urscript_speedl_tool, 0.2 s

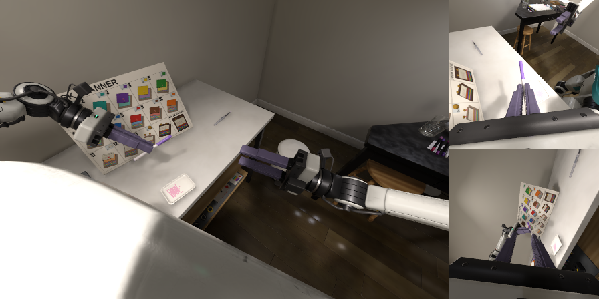R 54 344 250, -91 0 41, 0 100 0, 40. L -248 389 319, 71 70 4, 31 -27 -91, 8. Base. Head 24 52. Camera 1344, 0 78 62, 100 0 0

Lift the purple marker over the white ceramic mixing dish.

speedl(in_tool([0.000, 0.000, 0.000, 0.00, 0.00, 0.00]), a=5) # right
rq_move(175) # right
speedl(in_tool([0.185, 0.032, 0.060, -0.27, -0.55, 1.28]), a=5) # left
rq_move(255) # left
set_base([0.000, 0.000, 0.00])
set_head([0.00, 0.00])
